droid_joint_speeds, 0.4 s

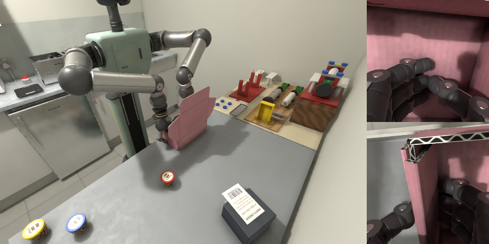R joints 93 27 -108 108 -72 -10 80, 502 -106 26, 14 0 -99, 2 100 0, 14, tips 0 -13 142, 23 19 146, 0 18 146, -23 18 146. L joints 99 13 -117 95 -67 5 81, 507 59 18, 1 5 -100, 1 100 5, 0, tips 0 8 142, 23 -4 144, 0 -5 144, -23 -4 144. Torso joints 741. Base. Camera 1010 -502 613, -56 58 -59, 74 68 -4

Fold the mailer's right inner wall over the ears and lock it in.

[0.00, 0.00, 0.00, 0.00, 0.00, 0.00, 0.00, 1.00, 0.000, 0.008, -0.005, 0.000, -0.005, -0.002, 0.000, -0.005, -0.002, 0.000, -0.008, -0.002, 0.00, 0.00, 0.00, 0.00, 0.00, 0.00, 0.00, 1.00, 0.000, 0.000, 0.000, 0.000, 0.000, 0.000, 0.000, 0.000, 0.000, 0.000, 0.000, 0.000, 0.000, 0.000, 0.000, 0.000]
